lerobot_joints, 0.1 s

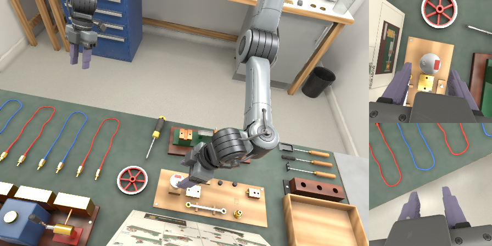R joints -25 11 9 124 -44 -69 44, 357 -280 201, 42 0 -91, 0 -100 0, 40. L joints 30 7 17 51 -70 -69 -24, 564 236 146, 10 -37 -92, -97 -26 0, 62. Torso joints 786. Base. Camera 858 270 768, -60 -14 -79, -38 92 13
{"right_j1.pos": -25.2, "right_j2.pos": 11.1, "right_j3.pos": 9.4, "right_j4.pos": 124.0, "right_j5.pos": -43.9, "right_j6.pos": -68.9, "right_j7.pos": 44.5, "right_grip.pos": 42, "left_j1.pos": 30.0, "left_j2.pos": 6.7, "left_j3.pos": 16.6, "left_j4.pos": 50.9, "left_j5.pos": -70.1, "left_j6.pos": -69.0, "left_j7.pos": -23.9, "left_grip.pos": 66, "t1.pos": 785.5, "forward.pos": 0.0, "left.pos": 0.0, "turn_left.pos": 0.0}

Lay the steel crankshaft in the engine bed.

{"right_j1.pos": -25.2, "right_j2.pos": 11.1, "right_j3.pos": 9.4, "right_j4.pos": 124.0, "right_j5.pos": -44.0, "right_j6.pos": -69.0, "right_j7.pos": 44.5, "right_grip.pos": 42, "left_j1.pos": 29.8, "left_j2.pos": 6.8, "left_j3.pos": 16.0, "left_j4.pos": 50.4, "left_j5.pos": -68.9, "left_j6.pos": -68.3, "left_j7.pos": -24.7, "left_grip.pos": 66, "t1.pos": 785.5, "forward.pos": -0.1, "left.pos": 0.0, "turn_left.pos": 0.0}
